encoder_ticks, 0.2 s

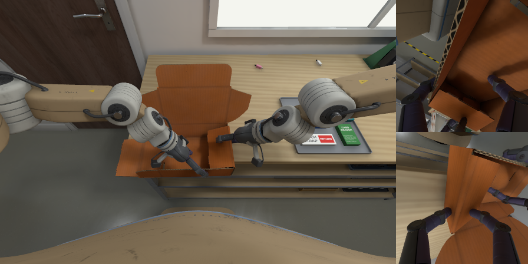R joints 91 32 -120 121 -31 -28 65, 362 -95 894, 30 45 -84, -20 89 40, 33, tips 0 -28 144, 0 22 143. L joints 72 20 -99 103 -49 -11 19, 298 2 858, -7 -51 -86, 81 47 -34, 93, tips 0 59 145, 0 -51 146. Torso joints 545. Base. Head 0 58. Camera 87 -1 1400, 52 0 -85, 0 -100 0
3078,2414,682,3425,1690,1728,2789,33,0,-28,144,0,22,143,2864,2271,925,3220,1491,1927,2260,93,0,59,145,0,-51,146,545,0,0,2048,2048,2712

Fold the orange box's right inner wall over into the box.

3091,2340,694,3438,1586,1681,2996,18,0,-20,144,0,16,144,2841,2275,922,3191,1500,1967,2251,78,0,53,146,0,-48,146,545,0,0,2048,2049,2712
